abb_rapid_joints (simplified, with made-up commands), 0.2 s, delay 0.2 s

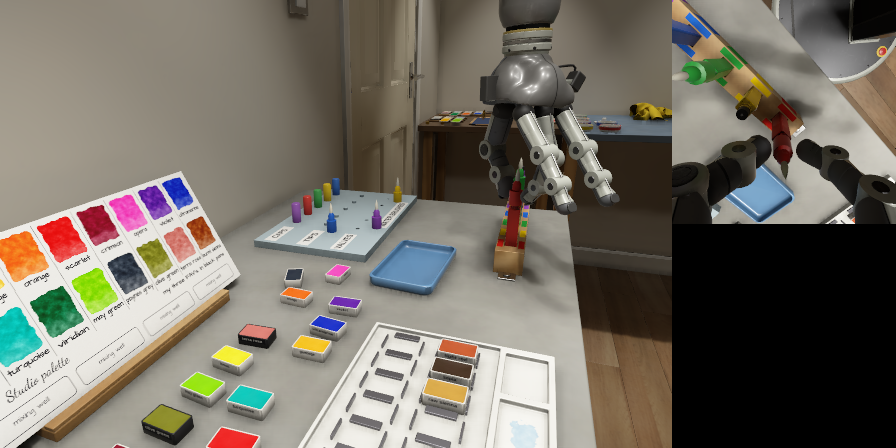R joints -15 24 28 139 -30 26 -117, 304 231 125, -6 1 -100, -99 13 6, 22, tips 0 -24 176, 30 117 163, 0 21 178, -30 114 166. Torso joints 829. Base. Camera -135 738 302, 84 -42 -34, -46 -89 -4
MoveAbsJ [-15.5,24.3,27.7,139.2,-29.6,26.4,-116.6], v10, fine, tool0;
g_MoveTo 21.9;
Set_thumb [0.0,-23.7,175.6];
Set_index [30.3,117.3,163.5];
Set_middle [0.0,21.4,177.6];
Set_ring [-30.3,114.2,165.6];
Set_torso [829.0];
Set_base [0.0,0.0,0.0];

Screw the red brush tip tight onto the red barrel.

MoveAbsJ [-8.4,27.4,37.5,138.2,-45.3,32.2,-153.5], v200, fine, tool0;
g_MoveTo 18.6;
Set_thumb [0.0,-20.1,175.6];
Set_index [30.3,124.3,157.5];
Set_middle [0.0,18.7,177.6];
Set_ring [-30.3,125.1,156.9];
